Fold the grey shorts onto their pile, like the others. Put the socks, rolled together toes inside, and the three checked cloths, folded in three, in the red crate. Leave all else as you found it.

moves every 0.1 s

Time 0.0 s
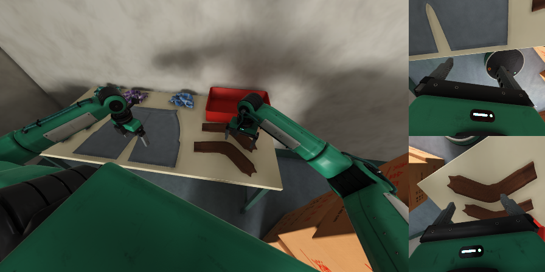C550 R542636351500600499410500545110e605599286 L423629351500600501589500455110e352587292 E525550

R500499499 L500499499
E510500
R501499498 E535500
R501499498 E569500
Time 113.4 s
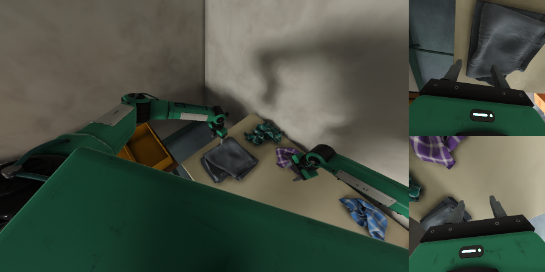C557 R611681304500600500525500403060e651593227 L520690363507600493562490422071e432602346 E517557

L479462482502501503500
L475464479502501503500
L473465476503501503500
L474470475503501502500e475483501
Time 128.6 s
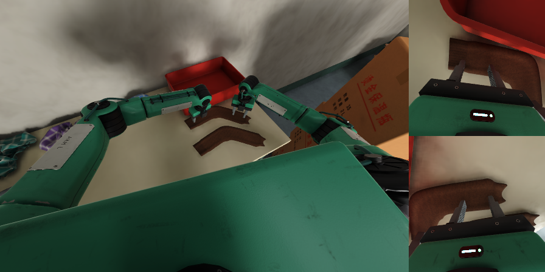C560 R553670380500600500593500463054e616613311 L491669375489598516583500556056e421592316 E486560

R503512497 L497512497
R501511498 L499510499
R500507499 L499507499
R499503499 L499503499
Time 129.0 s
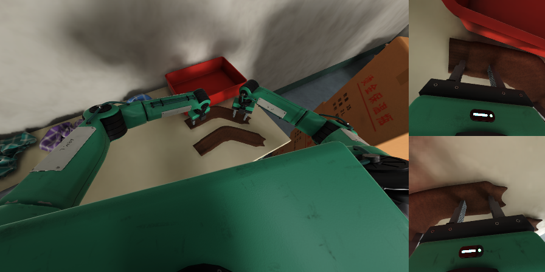C560 R554674379500600500593500463054e616614310 L490673374489598516583500556056e421595315 E486560

hold
hold
R498502500500500500493 L501502500500500500490
R496502500500500500490 L502502501500500500490
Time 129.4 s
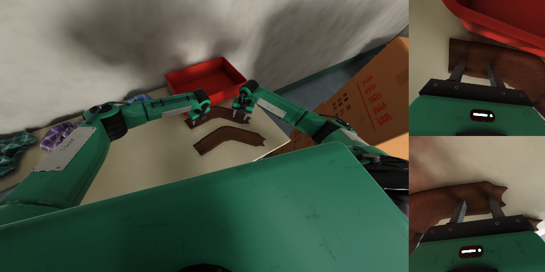C560 R554674380500600500593500463054e616614311 L490674375489598516583500556056e422595315 E486560

R495502501500500500490 L503502501500500500490
R495501501500500500490 L503502501500500500490
R496501500500500500490 L503502501500500500490
R496502500500500500490 L502502501500500500490
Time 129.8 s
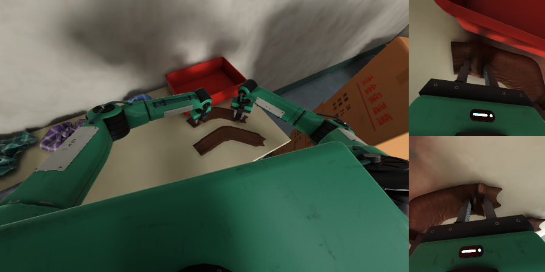C560 R552674381500600500593500463031e615615312 L492673376489598516583500556035e424595315 E486560

R496502500 L502502501500500500490
R496501500500500499490 L502502501500500500490
R495502501 L503502502
R496502501500500500493 L503502501500500500492
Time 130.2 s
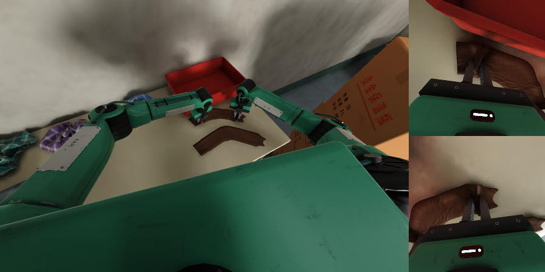C560 R551674381501600500593499463014e613615313 L493673377489598516583500556016e426595316 E486560

R496501500 L503502501
R496502500 L502502501500500500495
R495502500 L502502501
R496501500 L502502501
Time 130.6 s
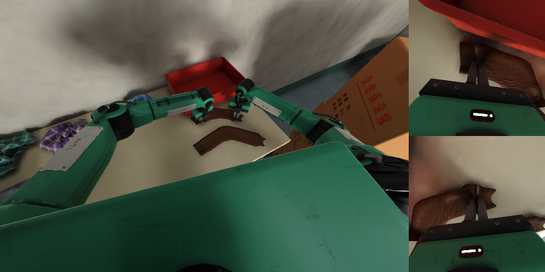C560 R549674382500600500593500463006e612615313 L494673377489598516583500556004e427595316 E486560

R497502500
L500502500
hold
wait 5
R499497498 L500498499
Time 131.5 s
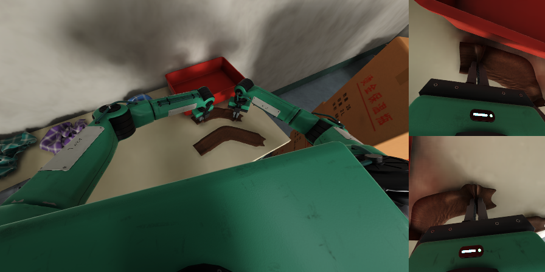C560 R549674382500600500593500463006e611615314 L495673378489598516583500556004e428595316 E486560

R500492498 L500492498e499494503
R501484497 L501484497e498490504
R502476496 L501476495e496488504
R501473495 L501473494
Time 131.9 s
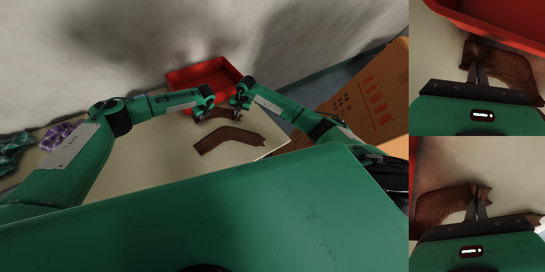C560 R549668381500600500593500463006e613613313 L495667376489598516583500556004e426591316 E486560

R501475495 L501475495
R501481496 L501481497
R500487497 L501487498
R500493498 L500494498
